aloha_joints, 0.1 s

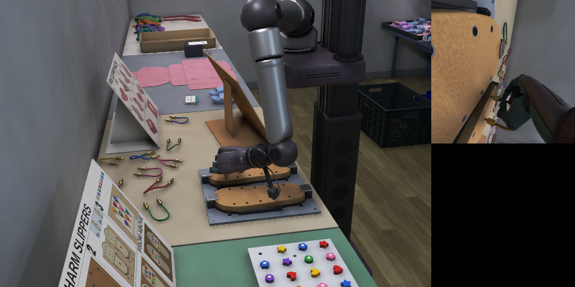R joints -59 80 15 83 106 -86 -82, 343 268 61, 9 -86 -50, 100 9 3, 0, tips 17 39 105, 19 57 107, 6 43 72, -10 40 64, -21 39 58. Torso joints 824. Base. Camera 495 1451 689, -10 -90 -42, -99 13 -4
[-1.029, 1.396, 0.263, 1.457, 1.843, -1.500, -1.432, 0.00, 0.017, 0.039, 0.105, 0.019, 0.057, 0.107, 0.006, 0.043, 0.072, -0.010, 0.040, 0.064, -0.021, 0.039, 0.058, 0.824, 0.000, 0.000, 0.000]

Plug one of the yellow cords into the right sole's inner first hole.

[-1.029, 1.398, 0.262, 1.454, 1.843, -1.502, -1.433, 0.00, 0.019, 0.054, 0.097, 0.021, 0.044, 0.100, 0.006, 0.043, 0.070, -0.010, 0.041, 0.061, -0.021, 0.040, 0.055, 0.824, 0.000, 0.000, 0.000]
